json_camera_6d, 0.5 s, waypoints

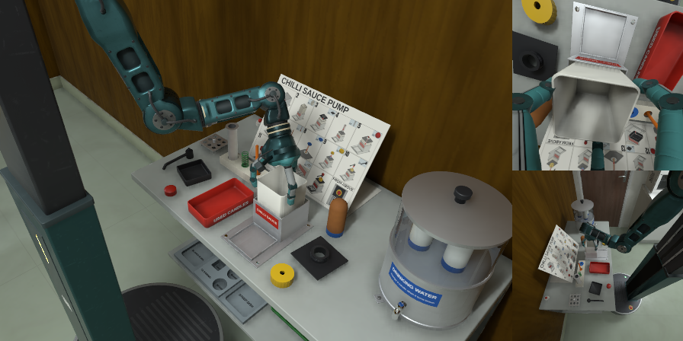R 63 37 1172, 0 77 64, -40 -59 71, 109, tips 0 -67 153, 54 31 153, -51 29 152. Base. Camera 907, 1 -78 -62
{"arm": {"position": [0.063, 0.037, 1.172], "rotation": [-0.918, 0.252, -0.307, -0.397, -0.586, 0.707], "gripper": 0.109, "thumb": [0.000, -0.067, 0.153], "index": [0.054, 0.031, 0.153], "middle": [-0.051, 0.029, 0.152]}, "base": [0.000, 0.000, 0.000]}

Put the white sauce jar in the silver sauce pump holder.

{"arm": {"position": [0.063, 0.057, 1.187], "rotation": [-0.917, 0.255, -0.308, -0.399, -0.586, 0.705], "gripper": 0.093, "thumb": [0.001, -0.057, 0.154], "index": [0.043, 0.021, 0.153], "middle": [-0.049, 0.020, 0.152]}, "base": [0.000, 0.000, 0.001]}
